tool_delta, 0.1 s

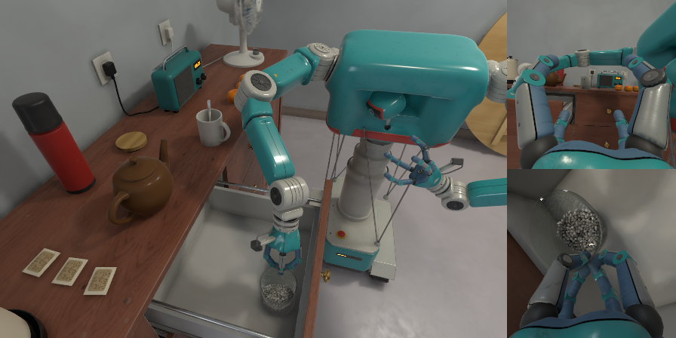R 59 666 366, -6 94 -33, 13 33 93, 0, tips 0 -10 124, 8 0 117, 0 0 119, -8 0 117. L 411 517 619, -82 -52 24, 56 -65 52, 111, tips 0 63 123, 62 0 123, 0 -62 123, -62 0 123. Camera 770, -1 67 74, 100 2 0

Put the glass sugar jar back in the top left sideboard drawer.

R498505516501500500500t501530477i484500489m500476477r516500488 L500500500500500500501t500500500i500500500m500500500r500500500
